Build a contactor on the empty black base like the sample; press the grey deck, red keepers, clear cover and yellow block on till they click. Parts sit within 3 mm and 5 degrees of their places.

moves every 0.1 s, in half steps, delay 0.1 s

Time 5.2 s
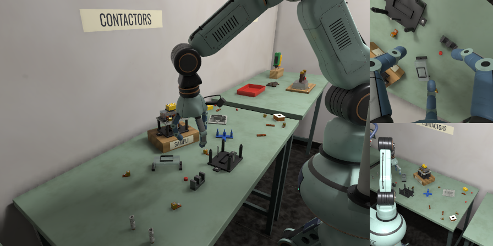C524 R506588416511598514442518421081t500446647i539523647m461523647e571478414

R498558460505500496500t500511500i490494500m510494500
R498548476t500512500i489494500m511494500
R499536489500500500500t500512500i489494500m511494500
R500528497t500512500i489494500m511494500
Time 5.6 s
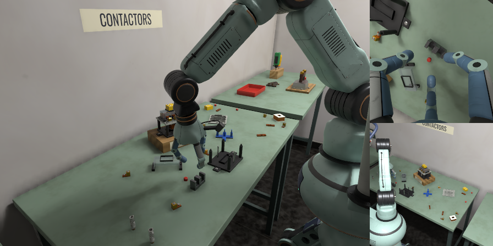C524 R505601407514597519442524422053t500459647i527516647m473516647e562485409

R498516499t500512500i495497500m505497500
Rt500512500i495497500m505497500
Rt500512500
Rt500509496i485491493m515491493
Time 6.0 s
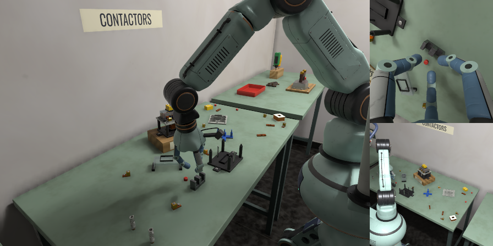C524 R505605406515597519442524422029t500474647i518511647m482511647e560487408

Rt500504500i499499500m501499500
Rt500509496i488493493m512493493
Rt500499502i506503503m494503503
Rt500498502
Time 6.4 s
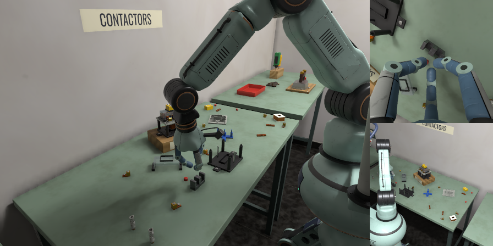C524 R505605407514597519442524422010t500484645i510506644m490506644e560487408

hold
hold
Ri501501500m499501500
hold
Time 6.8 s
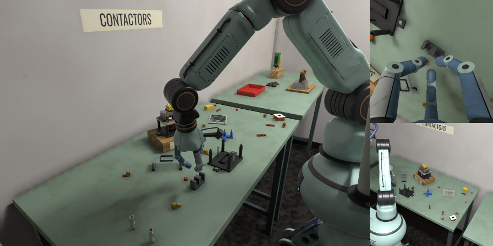C524 R505605407514597519442524422019t500482647i515509647m485509647e560487408

hold
R509522504500504500500
R517542508500506500500
R512532507
R503510502
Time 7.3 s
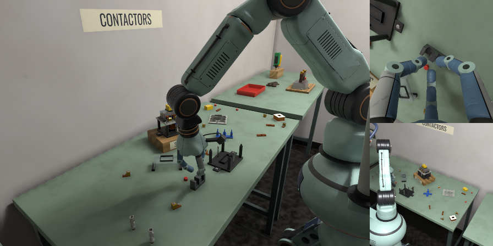C524 R507611408515597519440524424020t500482647i515509646m485509646e559488409

hold
hold
R500510500
R501520498
R500526500
